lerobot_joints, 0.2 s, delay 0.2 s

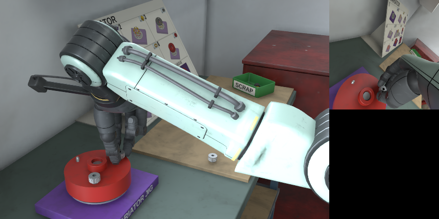R joints -7 16 94 -37 -101 71, 614 -51 893, 1 0 -100, 27 -96 0, 10, tips 20 42 149, 31 70 150, 8 72 150, -13 50 69. Torso joints 703. Camera 237 451 1278, 44 -79 -43, -88 -48 0
{"j1.pos": -7.3, "j2.pos": 16.3, "j3.pos": 94.3, "j4.pos": -37.3, "j5.pos": -101.0, "j6.pos": 71.3, "grip.pos": 8, "thumb_x.pos": 20.2, "thumb_y.pos": 42.4, "thumb_z.pos": 148.7, "index_x.pos": 30.8, "index_y.pos": 70.3, "index_z.pos": 149.8, "middle_x.pos": 8.0, "middle_y.pos": 72.1, "middle_z.pos": 149.8, "ring_x.pos": -13.3, "ring_y.pos": 49.6, "ring_z.pos": 69.2, "t1.pos": 703.5}

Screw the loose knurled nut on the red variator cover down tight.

{"j1.pos": -7.6, "j2.pos": 17.4, "j3.pos": 92.8, "j4.pos": -37.8, "j5.pos": -103.2, "j6.pos": 74.2, "grip.pos": 11, "thumb_x.pos": 20.0, "thumb_y.pos": 40.4, "thumb_z.pos": 148.9, "index_x.pos": 30.1, "index_y.pos": 71.3, "index_z.pos": 149.9, "middle_x.pos": 7.7, "middle_y.pos": 73.2, "middle_z.pos": 149.9, "ring_x.pos": -13.3, "ring_y.pos": 49.4, "ring_z.pos": 70.6, "t1.pos": 703.5}
